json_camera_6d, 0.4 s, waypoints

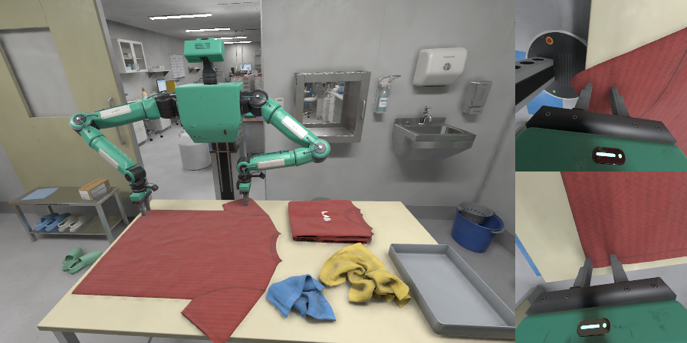R -572 201 1201, 4 91 42, -7 42 -90, 35. L -60 158 1250, 4 91 41, -8 42 -91, 35. Base. Camera 679, -4 -91 -42
{"right": {"position": [-0.572, 0.201, 1.201], "rotation": [0.997, -0.006, -0.078, -0.068, 0.421, -0.905], "gripper": 0.035}, "left": {"position": [-0.060, 0.158, 1.250], "rotation": [0.996, 0.001, -0.090, -0.082, 0.415, -0.906], "gripper": 0.035}, "base": [0.000, 0.000, 0.000]}

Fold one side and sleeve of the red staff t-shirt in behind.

{"right": {"position": [-0.573, 0.204, 1.201], "rotation": [0.997, -0.007, -0.078, -0.068, 0.422, -0.904], "gripper": 0.031}, "left": {"position": [-0.059, 0.161, 1.250], "rotation": [0.996, 0.001, -0.089, -0.082, 0.415, -0.906], "gripper": 0.030}, "base": [0.000, 0.000, 0.000]}
